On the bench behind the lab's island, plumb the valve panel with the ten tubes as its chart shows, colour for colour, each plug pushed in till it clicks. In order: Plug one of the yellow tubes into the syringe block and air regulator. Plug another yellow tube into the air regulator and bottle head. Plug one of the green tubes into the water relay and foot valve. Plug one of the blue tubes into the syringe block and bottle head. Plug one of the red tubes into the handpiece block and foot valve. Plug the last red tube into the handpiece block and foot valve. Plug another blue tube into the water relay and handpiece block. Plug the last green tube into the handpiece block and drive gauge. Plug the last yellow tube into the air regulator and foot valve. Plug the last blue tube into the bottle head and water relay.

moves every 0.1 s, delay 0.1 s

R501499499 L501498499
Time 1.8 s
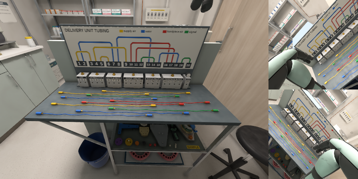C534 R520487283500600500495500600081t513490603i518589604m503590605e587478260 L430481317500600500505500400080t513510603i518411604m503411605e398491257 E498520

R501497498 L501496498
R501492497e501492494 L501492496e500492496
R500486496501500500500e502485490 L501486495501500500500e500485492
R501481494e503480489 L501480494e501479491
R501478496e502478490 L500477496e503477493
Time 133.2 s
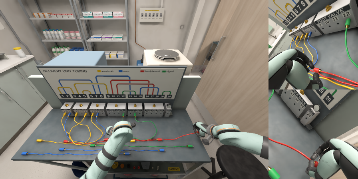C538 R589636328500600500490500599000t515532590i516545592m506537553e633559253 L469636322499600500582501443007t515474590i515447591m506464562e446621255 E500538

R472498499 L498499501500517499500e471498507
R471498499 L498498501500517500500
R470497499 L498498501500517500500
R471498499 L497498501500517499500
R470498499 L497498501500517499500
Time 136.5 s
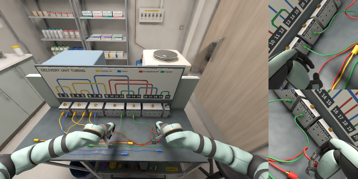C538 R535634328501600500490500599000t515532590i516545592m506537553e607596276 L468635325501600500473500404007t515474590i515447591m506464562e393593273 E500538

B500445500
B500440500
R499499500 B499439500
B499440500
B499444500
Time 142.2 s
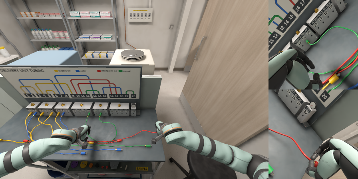C538 R534634328500600500490500599000t515532590i516545592m506537553e606596276 L430636322500600500497500400006t515475591i515448592m506464562e374579253 E500538

L453501503500506500500
L455503503500506500500
L459504502500506500500
L468503502501505500500
L479502501501503500500
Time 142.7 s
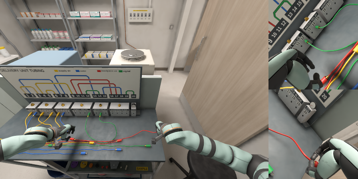C538 R534634328500600500490500599000t515532590i516545592m506537553e606596277 L405638324500600500485500401006t515475591i515448592m506464562e367559246 E500538

L490500500500501500500
hold
hold
hold
hold
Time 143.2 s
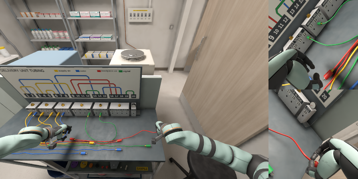C538 R534634328500600500490500599000t515532590i516545592m506537553e606596277 L401639324500600500483500401006t515475591i515448592m506464562e366556246 E500538

hold
L503499499
hold
hold
hold
L506506498
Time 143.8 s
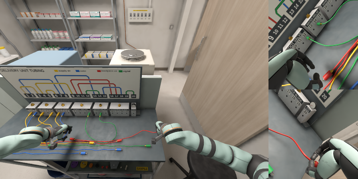C538 R534634328500600500490500599000t515532590i516545592m506537553e606596277 L401639324500600500483500401006t515475591i515448592m506464562e366557246 E500538

L511515497
L513520497
L514522497
L509520498
L503516498
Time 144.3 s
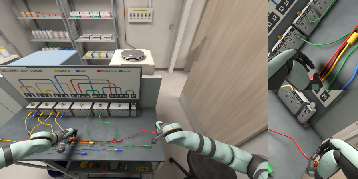C538 R534634328500600500490500599000t515532590i516545592m506537553e606596277 L407649323500600500483500401006t515475591i515448592m506464562e368567246 E500538

L501508498
L501501499
hold
Lt500499500
hold
hold
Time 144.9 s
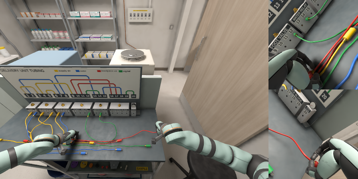C538 R534634328500600500490500599000t515532590i516545592m506537553e606596277 L407652323500600500483500401006t515474591i515448592m506464562e369571246 E500538

hold
L500498500
hold
L500499499i500499499
hold
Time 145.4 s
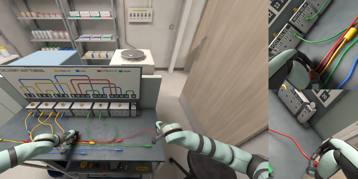C538 R534634328500600500490500599000t515532590i516545592m506537553e606596277 L407652323500600500483500401005t515474591i515448592m506464562e369571246 E500538

hold
Lt500496500i500505500
Li500504501
Lt500496500i501505500
Lt500497500i501505500
Li501505500
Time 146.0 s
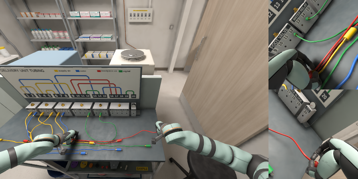C538 R534634328500600500490500599000t515532590i516545592m506537553e606596277 L407653323500600500483500401000t515470590i515451592m506464562e369571246 E500538

Lt500497500i500503500
Lt500501499i500501499
Lt500497498i500504498m500500499
Lt501495497i501506497m500500497
Li501506497
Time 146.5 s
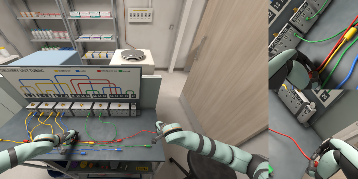C538 R534634328500600500490500599000t515532590i516545592m506537553e606596277 L407652323500600500483500401000t515470590i516454592m506464562e369571246 E500538

Lm500500497
Lm500500497
hold
Lm500500497
R498498501 L502494499
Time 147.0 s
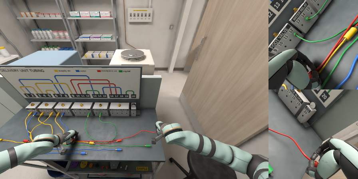C538 R534634328500600500490500599000t515532590i516545592m506537553e606596277 L407653323500600500483500401000t515469590i516455591m506463557e369571246 E500538

R492497504500499500500 L503485498
R484496509500497500500 L497478502500501500500m500500498
R476495515500495500500 L486476511500502500500
R470494518500494500500 L475476520500503500500
R466493520500494500500 L467478526500504500500m500499498
